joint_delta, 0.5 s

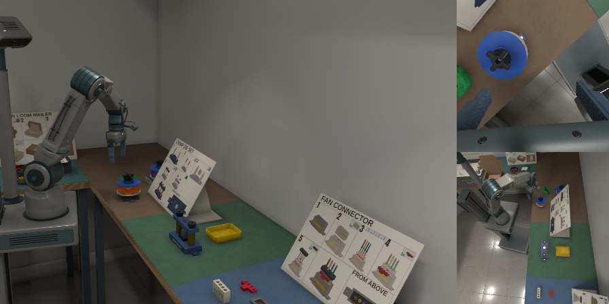R joints 27 26 83 120 -30 60 -80, 353 251 1071, 1 0 -100, -49 -87 0, 110. Torso joints 549. Camera 164 -1706 1670, 33 90 -28, 94 -33 5

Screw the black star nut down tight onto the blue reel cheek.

done
